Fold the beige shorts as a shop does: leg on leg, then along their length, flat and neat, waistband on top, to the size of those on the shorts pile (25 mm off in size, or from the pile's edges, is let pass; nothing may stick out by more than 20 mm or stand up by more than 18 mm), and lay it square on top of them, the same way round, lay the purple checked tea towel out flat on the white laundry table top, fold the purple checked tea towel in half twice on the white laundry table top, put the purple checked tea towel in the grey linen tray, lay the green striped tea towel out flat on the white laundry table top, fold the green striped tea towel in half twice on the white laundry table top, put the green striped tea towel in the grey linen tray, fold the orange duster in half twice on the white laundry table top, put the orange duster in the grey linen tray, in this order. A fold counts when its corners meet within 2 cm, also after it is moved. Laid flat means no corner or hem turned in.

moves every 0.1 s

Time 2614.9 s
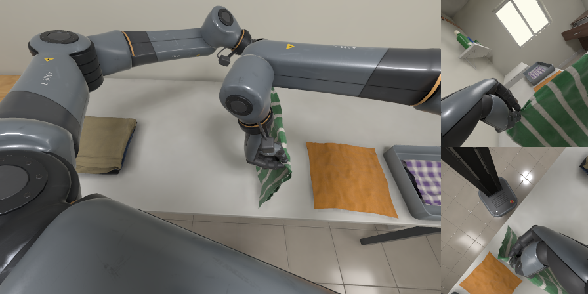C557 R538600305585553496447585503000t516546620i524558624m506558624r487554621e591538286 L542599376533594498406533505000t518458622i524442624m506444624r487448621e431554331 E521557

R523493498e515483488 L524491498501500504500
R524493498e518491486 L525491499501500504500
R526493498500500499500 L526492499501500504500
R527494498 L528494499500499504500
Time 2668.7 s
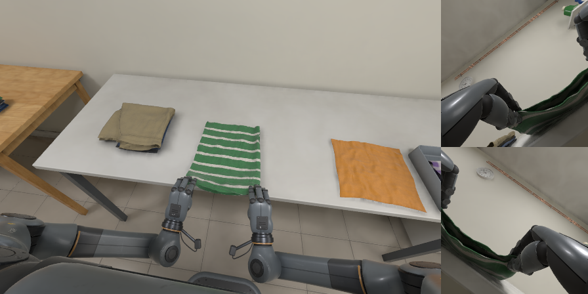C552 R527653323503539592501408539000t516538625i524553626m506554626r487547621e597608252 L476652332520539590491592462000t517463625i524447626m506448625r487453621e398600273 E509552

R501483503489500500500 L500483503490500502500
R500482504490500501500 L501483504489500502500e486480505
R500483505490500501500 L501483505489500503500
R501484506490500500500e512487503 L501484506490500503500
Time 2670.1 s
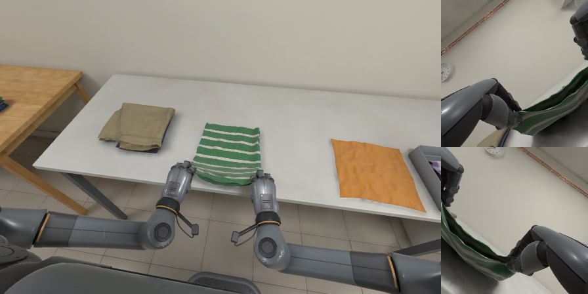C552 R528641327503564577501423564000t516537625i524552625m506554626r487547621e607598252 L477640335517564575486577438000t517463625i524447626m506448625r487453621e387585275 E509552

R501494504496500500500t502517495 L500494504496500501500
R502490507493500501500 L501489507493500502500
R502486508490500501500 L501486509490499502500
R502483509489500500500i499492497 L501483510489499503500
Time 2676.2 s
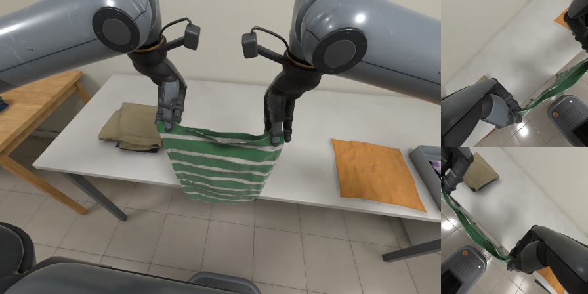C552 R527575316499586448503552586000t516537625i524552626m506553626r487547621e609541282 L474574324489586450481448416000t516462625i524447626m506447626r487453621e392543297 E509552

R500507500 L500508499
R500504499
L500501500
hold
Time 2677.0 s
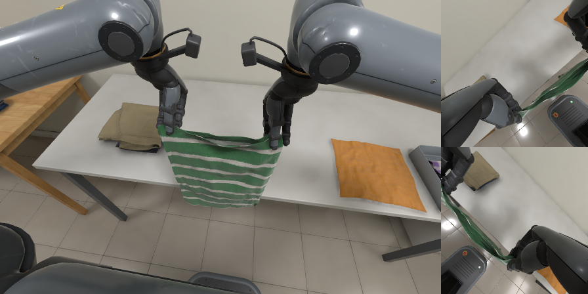C552 R527577316499586449503551586000t516537625i524552626m506553626r487547621e609542281 L474576324489586450481449416000t516462625i524447626m506447626r487453621e391544297 E509552

hold
hold
R500500500
hold
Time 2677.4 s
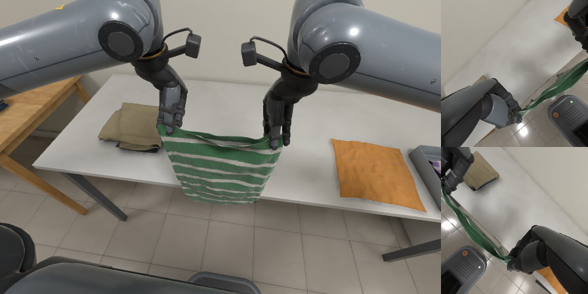C552 R527577316499586449503551586000t516537625i524552626m506553626r487547621e609542282 L475576324489586450481449416000t516462625i524447626m506447626r487453621e391544297 E509552

hold
hold
hold
hold
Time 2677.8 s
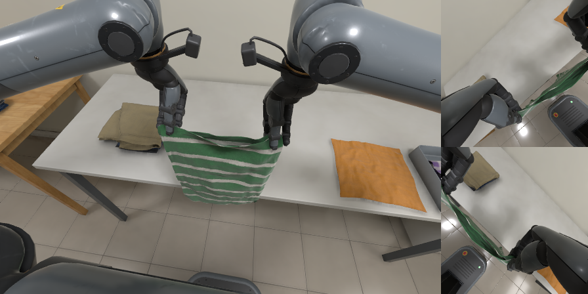C552 R527577316499586449503551586000t516537625i524552626m506553626r487547621e609542282 L475576324489586450481449416000t516462625i524447626m506447626r487453621e391544297 E509552

hold
hold
hold
hold
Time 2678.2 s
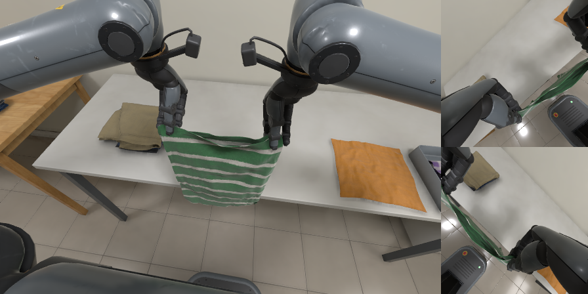C552 R527577316499586449503551586000t516537625i524552626m506553626r487547621e609542282 L475576324489586450481449416000t516462625i524447626m506447626r487453621e391544297 E509552

hold
hold
hold
hold
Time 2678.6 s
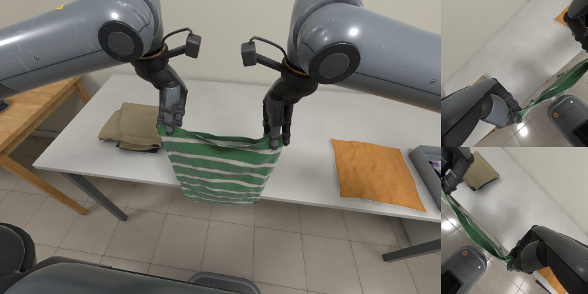C552 R527577316499586449503551586000t516537625i524552626m506553626r487547621e609542282 L475576324489586450481449416000t516462625i524447626m506447626r487453621e391544297 E509552

hold
hold
R500505500 L501504500
R500510501 L501510500
R500515503 L500515502
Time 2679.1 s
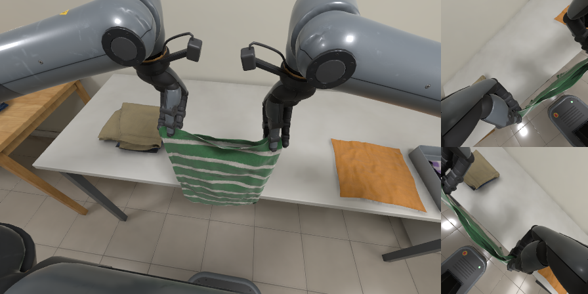C552 R527579316499586449503551586000t516537625i524552626m506553626r487547621e610543282 L475577325489586450481449416000t516462625i524447626m506447626r487453621e391545297 E509552

R500517504 L500517504
R501515506 L500516505
R501511507 L501512506
R501507508 L501507508
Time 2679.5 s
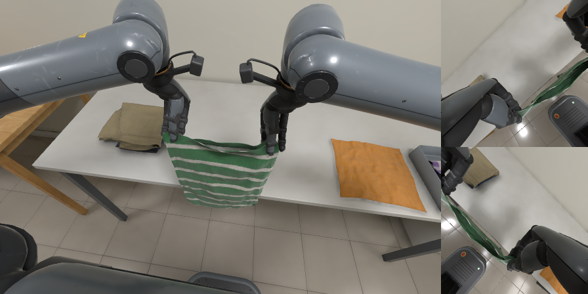C552 R527586318499586448503552586000t516538625i524552625m506553626r487547621e609546282 L475585327489586450481448416000t516462625i524447626m506447626r487453621e391547297 E509552

R502503510 L501503511
R502501514501500501500 L502501514501500499500
R502501517 L503500516
R503501518501500500500 L503500518
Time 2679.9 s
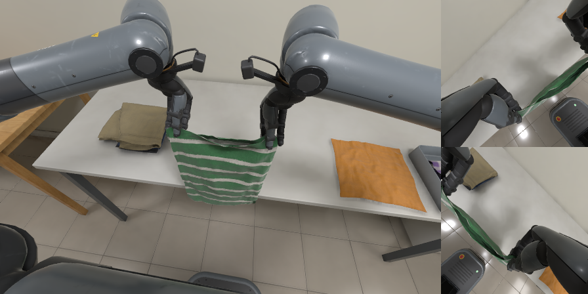C552 R528587324498586449502551586000t516538625i524552625m506553626r487547621e608547283 L476586333489586450481449416000t516462625i524447626m506447626r487453621e393549299 E509552

R503500519 L502501519
R503500518501500500500 L502501518501500500500
R503500517 L503501517
R503500516502500500500 L502501516501500500500
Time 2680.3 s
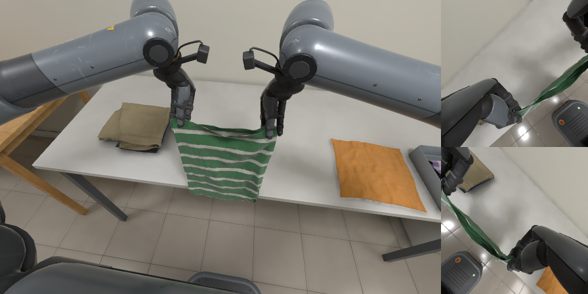C552 R529587332498586450502550586000t516538625i524552626m506553626r487547621e606548285 L477586341489586451481450416000t516462625i524447626m506447626r487453621e397551303 E509552

R502501516 L502500516502500500500
R502501516501500500500 L502500516
R502500516501500500500 L503501516
R503501517501500500500 L502501517501500499500
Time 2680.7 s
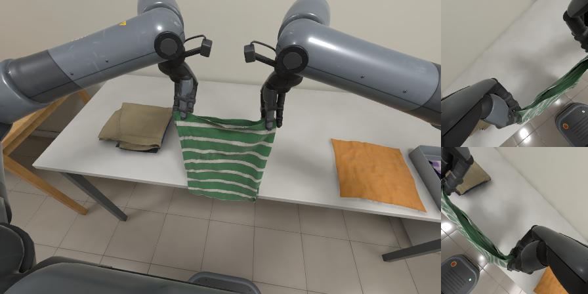C552 R530587340498587451502549587000t516538625i524552626m506553626r487547621e604548287 L478586348489587452481451415000t516462625i524447626m506447626r487453621e400552306 E509552

R503502516502500500500 L502501516502500499500
R502501515 L502502515
R502501515e495498504 L502502515501500500500
R502503515501500500500e495497504 L502503515501500500500
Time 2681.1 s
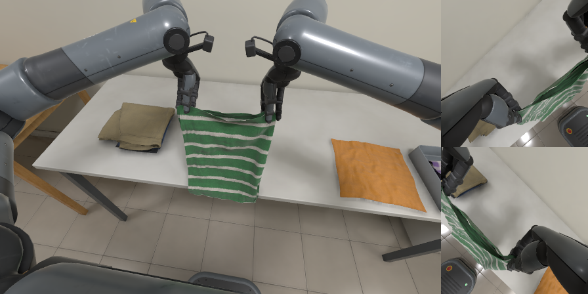C552 R532588347498588453502547588000t516538625i524552626m506553626r487547621e602548289 L479587355490588454480453414000t516462625i524447626m506447626r487453621e403553308 E509552

R502505515 L502504514
R503507514502500500500 L502507514501500500500
R503508513 L502508514502500500500
R502509513501500500500 L502509513
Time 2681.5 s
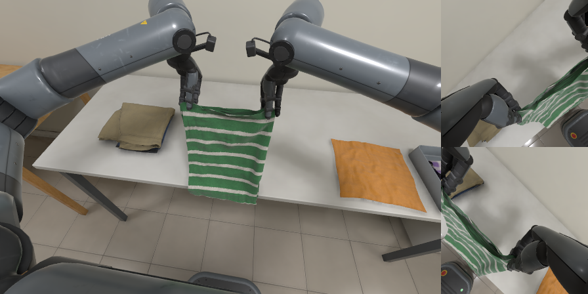C552 R533591353498589454502546589000t516538625i524552626m506553626r487547621e600549291 L480590362490589455480454413000t516462625i524447626m506447626r487453621e407554310 E509552

R502510513 L502510513501500500500
R502511513501500500500 L502511513501500499500
R502511513502500500500 L502511513502500499500
R502510513 L501511512
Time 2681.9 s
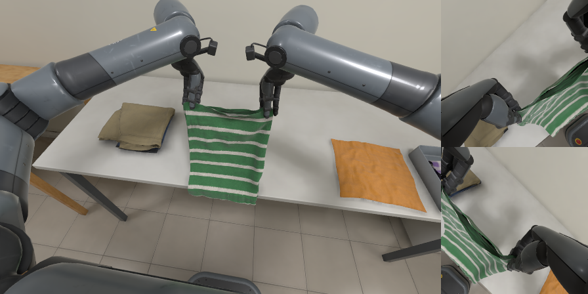C552 R534596359498590456502544590000t516538625i524552626m506553626r487547621e597551292 L481595368491590457480456413000t516462625i524447626m506447626r487453621e409556312 E509552

R502510512502500500500 L501511512502500500500
R502511512503500500500 L501511511503500500500
R502511511503500500500 L502511511503500499500
R502511511503500500500 L502511511502500499500
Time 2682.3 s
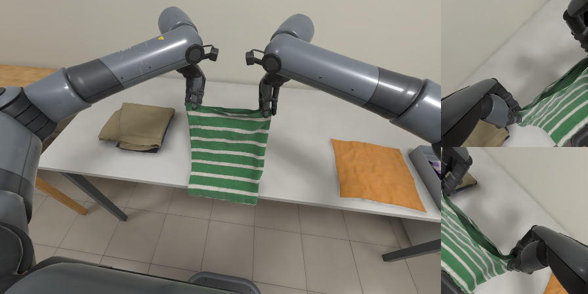C552 R534601365498591459502541591000t516538625i524552626m506553626r487547621e596553294 L482600373491591459480459411000t516462625i524447626m506447626r487453621e411559313 E509552

R502511511 L502511511502500500500
R501511509502500500500 L501510510503500500500
R501509508503500500500 L501509508
R501507505 L500507505
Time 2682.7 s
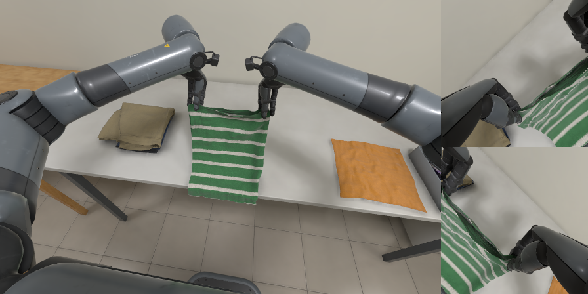C552 R535606369499592462502538592000t516538625i524552626m506553626r487547621e594555294 L483605378492592462480461410000t516462625i524447626m506447626r487453621e413561313 E509552

R501504504 L500505503501500500500
R500502502
R500501500 L500501501
L500500500
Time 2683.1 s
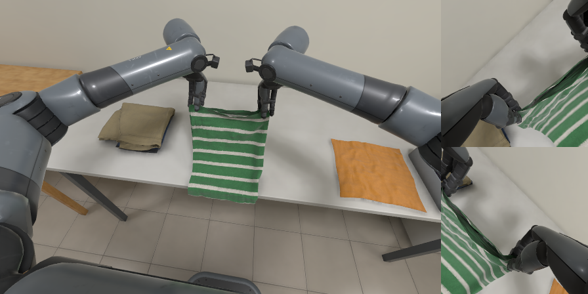C552 R535607371499593462502538593000t516538625i524552626m506553626r487547621e594556295 L483606379492592463479462410000t516462625i524447626m506447626r487453621e414561314 E509552

hold
hold
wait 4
R500499502 L500500502
R501500505 L500500505
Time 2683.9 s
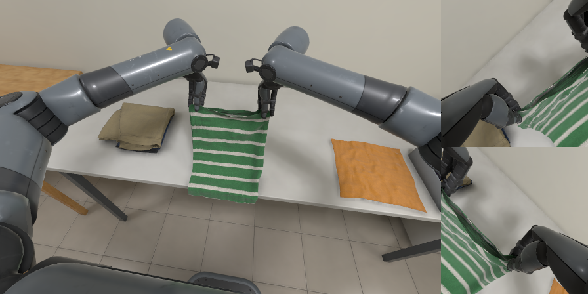C552 R535607371498593462502538593000t516538625i524552626m506553626r487547621e593556295 L483606379492592463480462410000t516462625i524447626m506447626r487453621e414561314 E509552

R501500507 L501500508
R502500509 L502500509
R502500511 L502500510
R502500511501501499500 L501500510501500500500e505495503
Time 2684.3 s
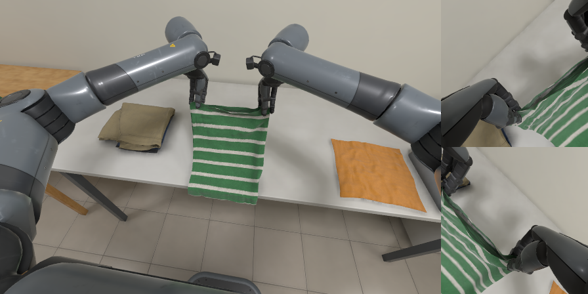C552 R536607375498592462502538592000t516538625i524552626m506553626r487547621e591556296 L483606383492592463480462410000t516462625i524447626m506447626r487453621e417561315 E509552

R501500510 L501501510e506497503
R501500509 L501500510e507499503
R502501510 L501500510
R502501510 L501500510
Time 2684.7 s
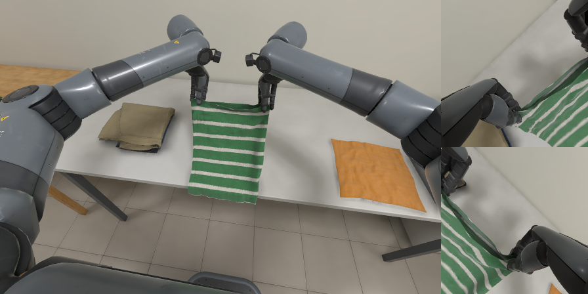C552 R537608379499593463503537593000t516538625i524552626m506553626r487547621e588556298 L484607388492593463480463410000t516462625i524447626m506447626r487453621e420560317 E509552

R501500509 L501501509
R502499508 L501500508
R501499506 L501499506
R501500504 L500500504
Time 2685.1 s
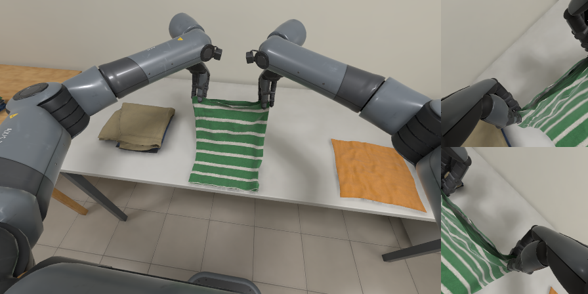C552 R537608383499593463503537593000t516538625i524552626m506553626r487547621e584556300 L485607391492593463479463410000t516462625i524447626m506447626r487453621e424560318 E509552

hold
hold
hold
hold
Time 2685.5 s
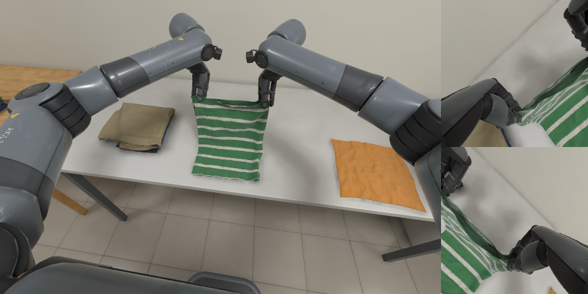C552 R537608383499593463503537593000t516538625i524552626m506553626r487547621e584556300 L485607392492593464479463410000t516462625i524447626m506447626r487453621e424560318 E509552

hold
hold
hold
hold
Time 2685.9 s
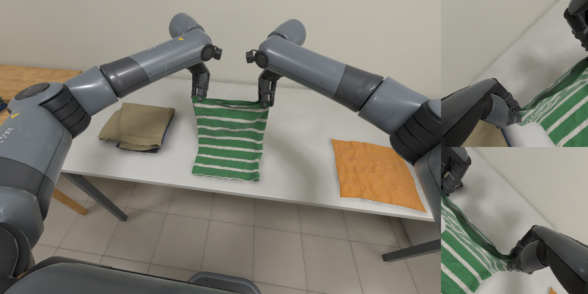C552 R537608383499593463503537593000t516538625i524552626m506553626r487547621e584556300 L485607392492593464479463410000t516462625i524447626m506447626r487453621e424560318 E509552

R500499499
hold
hold
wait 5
R501504501502500500500 L500503501502500499500
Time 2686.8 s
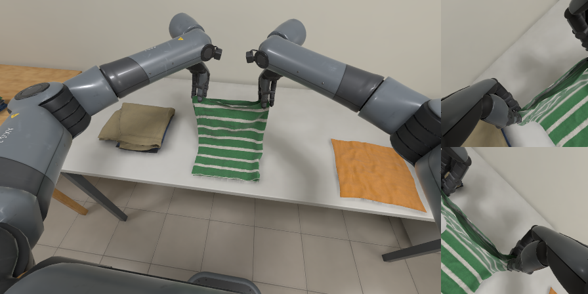C552 R537608383499593463503537593000t516538625i524552626m506553626r487547621e584556300 L485607392492593464480463410000t516462625i524447626m506447626r487453621e424560318 E509552

R501508501504500500500 L501507502505500499500
R501513501507500500500e511504494 L501512501507500499500
R501515501509500500500 L500515501509500498500
R501516500510499500500t502518494i499490496m500494497 L500517500510500498500
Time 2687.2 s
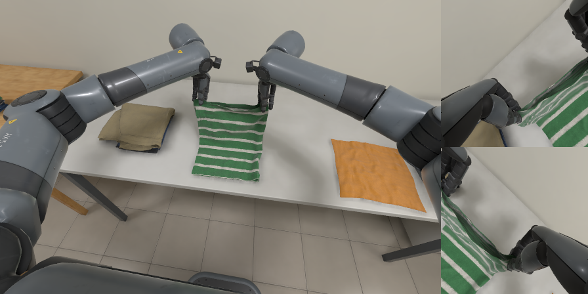C552 R538613384499596472503528596000t516538625i524552626m506553626r487547621e588558298 L485612393494596473479472406000t516462625i524446626m506447626r487453621e420563316 E509552

R500516499510499500500t503521493i499489496m500493497 L500517499510500498500
R500516497510500500500t502518494i499490496m500494497 L500516497509500498500
R500516495510500500500t503520494i499488496m500493497 L500515495510500498500
R500515491510500499500t503522492i499487495m500493496 L499514492510500498500
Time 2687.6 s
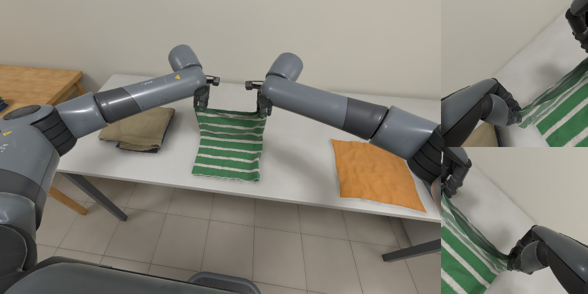C552 R538620384499599487503513599000t516538625i524553626m506553626r487547621e594563293 L485619392497599488478487403000t516462625i524447626m506447626r487453621e414568312 E509552

R500515487510500499500t503520494i499488496m500493497 L499515488510500497500
R500513487510500500500t502518494i499489496m500494497 L499513487510500497500
R499513487510500500500t502516494i499490496 L499513486510500498500
R499513486510500500500t502517495 L498513486510500498500
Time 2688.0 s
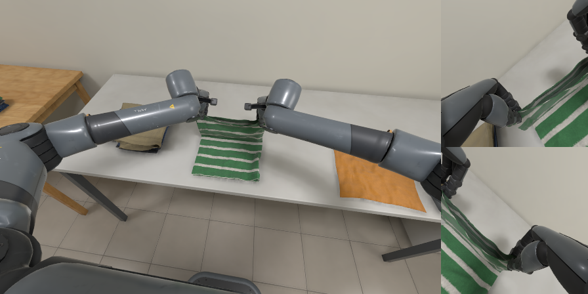C552 R537626379501600503503497600000t516538625i524553626m506553626r487547621e600569287 L485625388501600503478503402000t516462625i524447626m506447626r487453621e407574306 E509552

R499512485509500500500 L498512486509500498500
R499512485509500500500 L498511485509500498500
R499512485510500500500 L499512485510500498500e489510485
R499512485510500500500t502518494i499488496m500493497 L499512485510500498500e490511485
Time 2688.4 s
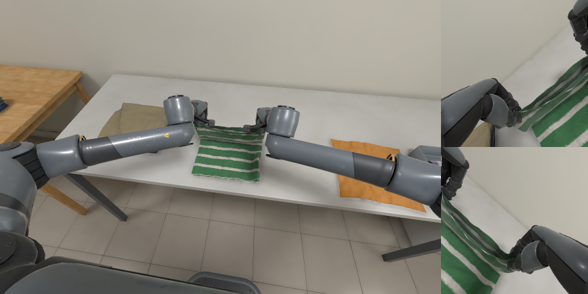C552 R537632373501598518503482598000t516539625i524554626m506554626r487547621e604575280 L484631382504598517479518404000t516462625i524447626m506447626r487453621e401579299 E509552

R499512486509500500500t502516495i499489497m500494497e506512487 L498512486509500498500
R499513486510500500500t502518494i499488496m500493497e505512487 L498512486510500498500
R499513486511500499500t502517495i499490497m500494497 L498512486511500498500
R499513485511500499500t503518494 L499513485510501498500
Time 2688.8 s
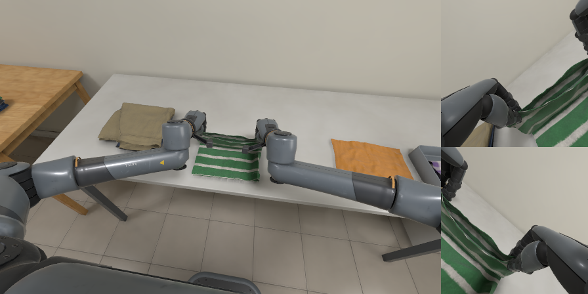C552 R536637367501594533503467594000t516538625i524552625m506553626r487547621e606581274 L484635376507594532480533408000t516462625i524447626m506447626r487453621e398585291 E509552

R499512486511500500500t502517495 L499513486510500498500
R499513486510500500500t503520494i499489496m500493497 L498513486511500498500
R499513486510500500500t503522493i499488496 L498513487511500498500
R499513486511500500500t502518495i499491497m500494497 L498513487511501498500
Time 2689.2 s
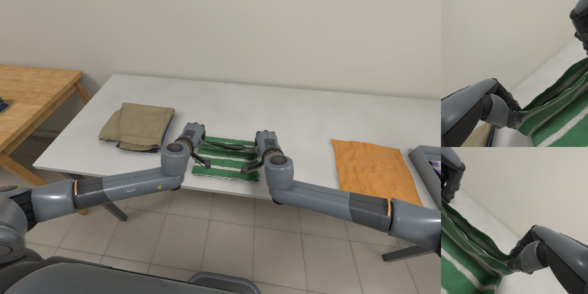C552 R535642361501588547503453588000t516538625i524552625m506553626r487547621e607589267 L483641370510588547481548414000t516461625i524447626m506447626r487453621e397592282 E509552

R499514486511500499500t502519494i499490496 L498513486511501497500
R498513486511500499500t502517495i499490497 L498512485510500497500
R498512486510500500500t503519494i499489496m500493497 L498512485510500498500
R499512486509500500500t502518494i499489496e498508493 L499512486510500498500
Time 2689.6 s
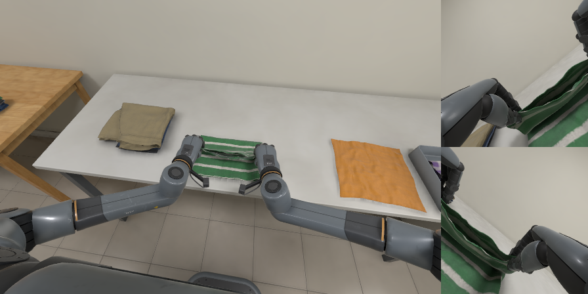C552 R535647356502579561503439579000t516538625i524553626m506554626r487547621e605595262 L482646364514579560483561423000t516461625i524447626m506447626r487453621e396598274 E509552

R499512486509499500500t502517495i499490497m500494497 L499512486509500498500
R499511486509500500500 L498512486508500498500
R498511486508500500500m500494497 L498511486508501499500
R498510487507500500500 L498509486507500499500
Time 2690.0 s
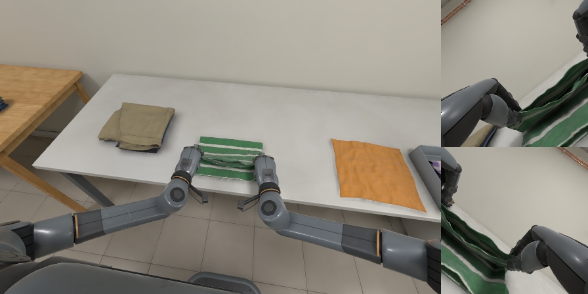C552 R534651350502571570502430571000t516538625i524553626m506554626r487547621e604598259 L481650359516571568485570430000t516461625i524447626m506447626r487453621e397601269 E509552

R499509489506500500500 L499508489506500498500
R499507491505500500500 L499507491505500499500
R500504494503500500500 L499504494503501500500
R500502497 L500502497
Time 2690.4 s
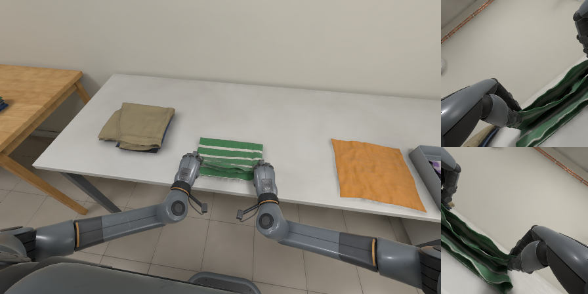C552 R533654346502565576502424565000t516538625i524553626m506554626r487547621e602601257 L481653354517565574486576437000t516461625i524447626m506447626r487453621e397602267 E509552

L500501499501500500500
L500500500
hold
hold
hold
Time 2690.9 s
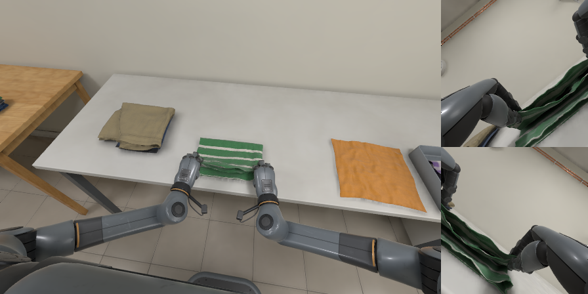C552 R533655346502565576502424565000t516538625i524553626m506554626r487547621e602601257 L481654354517564575486577438000t516461625i524447626m506447626r487453621e398603267 E509552

R500501499501500500500 L499500499
R500502498502500499500 L499502498502500499500
R499503496504500499500 L499503496503500499500
R499504494505500500500 L500503494504500499500
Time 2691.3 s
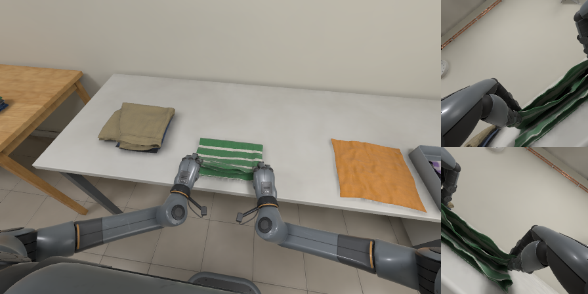C552 R533656344503561579501421561000t516538625i524553626m506554626r487547621e601602257 L481654353518561577487579440000t516461625i524447626m506447626r487453621e398603267 E509552

R499504493504500500500 L499504493504500499500
R499504494504500500500 L499504494504500499500
R499504494504500500500 L500504494504500499500
R499504494505500500500 L499504494504500499500
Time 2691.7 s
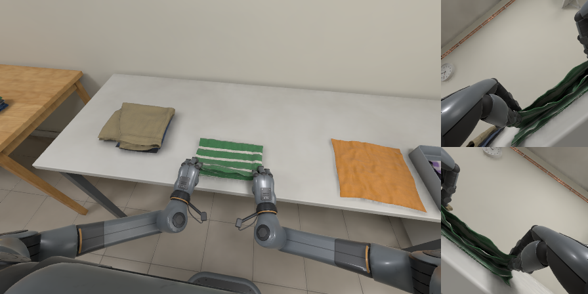C552 R533657342503556583502417556000t516538625i524553626m506554626r487547621e600604256 L480656350519556581488583445000t516461625i524447626m506447626r487453621e399604266 E509552

R499504495504500500500 L499504495504500499500
R500503496503500500500 L499504496503500500500
R500502497503500500500 L500503496502500500500
R500502498 L500502497502499500500
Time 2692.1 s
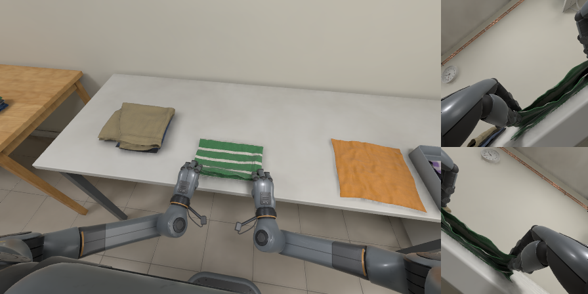C552 R532658340503552585502414552000t516538625i524553626m506554626r487547621e598605255 L480657349519553583489585448000t516461625i524447626m506447626r487453621e400605266 E509552

hold
hold
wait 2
R500499500t502515495i499491497m500494497r500501500 L499499501t503477491i499515494m500508496r500499500
R500498501t502511497i499494498m500496498r500503500 L500498501t502485494i499510496m500505497r500497500
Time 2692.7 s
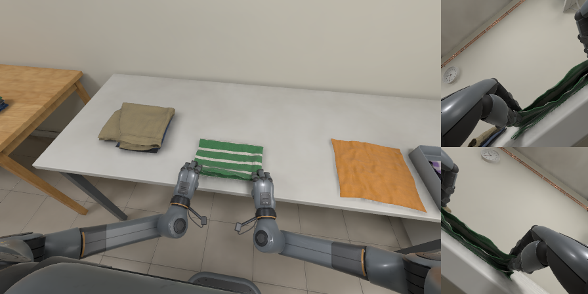C552 R532658340503552586502414552000t516538625i524553626m506554626r487547621e598606255 L480657349518552584489585449000t516462625i524447626m506447626r487453621e400606266 E509552

Rt501500498i500504500m500502498r499507500 L500497501t501499498i500497499m500497498r499491500
R500498501t501504498i500500499m500499498r500504500 L500498501t501498499i500500499m500500499r499494500
R500498501t501499498i501508500m500504499r499507500 L500498501t501503499i501492500m500495499r499491500
R500498502t501503499i500504499m500501500r500502500 L501498501t501502499i500496499m500498499r500496500
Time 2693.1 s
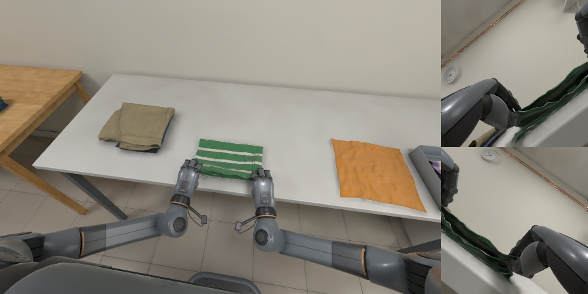C552 R532657341503552586502414552001t516537624i524555626m506555625r487554621e598605255 L480656349518552584489586449003t516463624i524443625m506443625r487444621e400605266 E509552

R500498502t502497498i501510496m500506499r499507500 L500498501t501508499i501491499m500492499r499492500
R500498501t501499500i500503499m500501500r500503500 L500498501t500503500i500499499m500498500r500498500
R500498501t500493500i501506500m500506500r499507500 L500498501t500507501i500495501m500494501r499493500
R500498501 L501498501i500497501
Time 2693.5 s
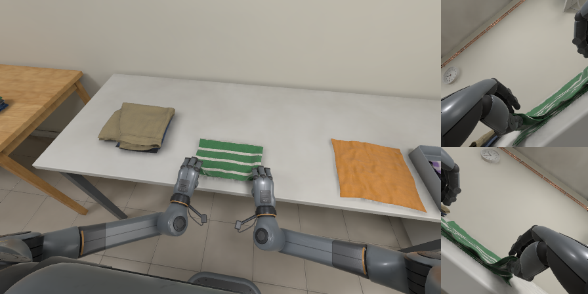C552 R532657341503552586502414552010t517534623i525561624m506560624r486560621e598605256 L480655350518552584489585449015t517469624i525438625m506438625r486438621e400605266 E509552

R500498501t500491500i501506500m500508500r499508500 L501498501t500505500i500495500m500494500r499494500
R500498501t500497500i500501500m500503500r500503500 Lt500501500i500499500m500498500r500499500
R500498501t500494500i501505500m500506500r499506500 L500498501t500504500i500496500m500496500r500496500
R500498501t500497500i500502500m500503500r500503500 L500498501t500502500i500498500m500498500r500498500
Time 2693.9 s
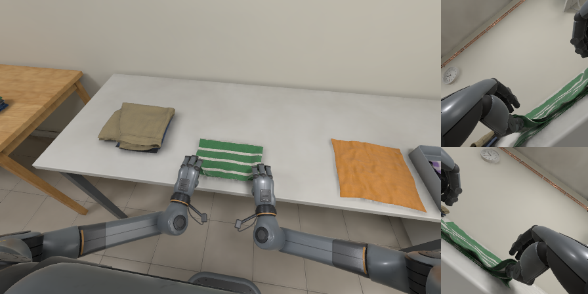C552 R532656342503552586502414552021t517528623i525566624m506566624r486566621e599605256 L480655350518552584489586449023t517473624i525434625m506433625r486433621e400605266 E509552

R500498501t500494500i501506500m500506500r499506500 L500498501t500505500i500495500m500495500r500495500
R500498501 L500498501
hold
hold
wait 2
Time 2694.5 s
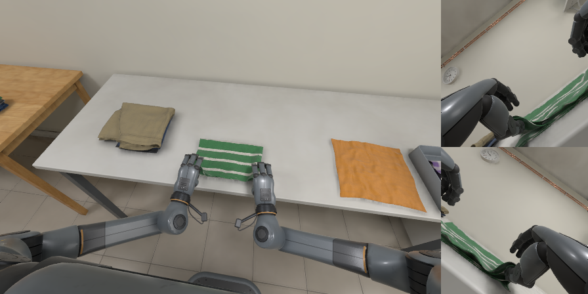C552 R532655342503552586502414552031t517523623i526571624m506571624r485571621e599605256 L480654351518552584489586449031t517477624i526430625m506429625r485429621e400605266 E509552

R500500498 L500500498
R500499496e501498501 L500500496
R499499493 L499500493
R499500492 L499500491
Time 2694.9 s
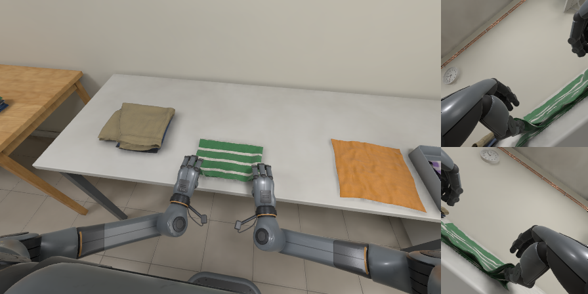C552 R532655340503552586502414552031t517523623i526571624m506571624r485571621e599604256 L480654348518552584489585449031t517477624i526430625m506429625r485429621e399605265 E509552

R499501490 L499500490
R499499490 L499499491
R499499490 L499499491
R499500491 L499500491
